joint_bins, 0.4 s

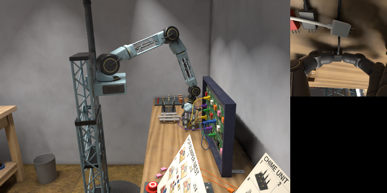R joints -20 66 -10 98 16 35 86, 614 115 15, -28 -8 -96, 9 -99 6, 15, tips 0 -22 158, 30 108 169, 0 17 160, -30 105 172. Torso joints 750. Base. Camera 186 -1568 753, 7 96 -28, 100 -9 -5

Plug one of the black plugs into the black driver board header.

136 117 131 154 131 98 120 0 128 128 128 128 121 131 128 128 128 128 127 129 128 128 128 128
